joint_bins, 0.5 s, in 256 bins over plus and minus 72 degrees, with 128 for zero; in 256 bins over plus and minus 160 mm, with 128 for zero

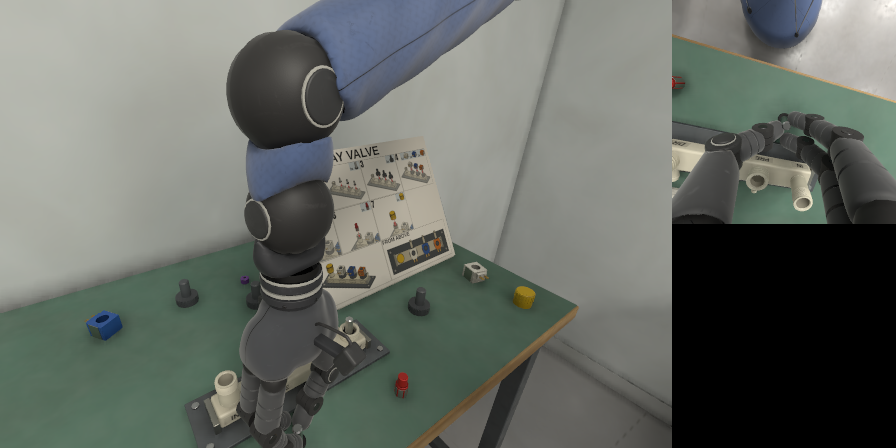R joints 97 23 -114 115 -64 -1 90, 613 -4 52, -5 7 -100, 0 100 7, 0, tips 0 -11 176, 15 14 179, -15 5 176. Torso joints 784. Base. Camera 412 152 439, 60 -66 -45, -73 -68 2

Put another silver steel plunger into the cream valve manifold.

135 139 126 123 127 137 112 0 128 128 128 128 128 128 128 128 128 127 128 128 128
